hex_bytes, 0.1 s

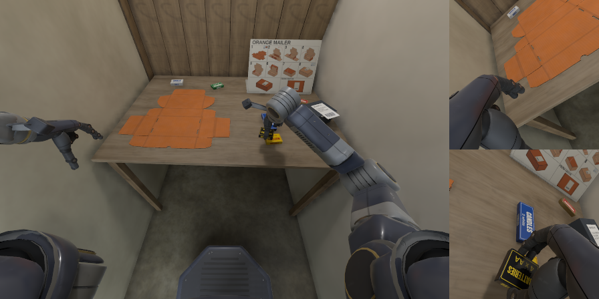R 179 437 467, 0 100 0, 32 0 95, 48, tips 15 15 125, 24 77 125, 7 78 125, -10 42 56, -22 41 51. L -425 353 296, 0 100 0, 0 0 -100, 96, tips 15 12 123, 23 -106 124, 6 -106 125, -10 -40 66, -21 -39 60. Base. Head 0 50. Camera 525, 0 77 64, 100 0 0

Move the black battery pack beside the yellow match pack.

6DD86E7FC800800800A93800800800800800800800800800800800800800800800800800800800800800000800800800800800800800800800800800800800800800800800800800800
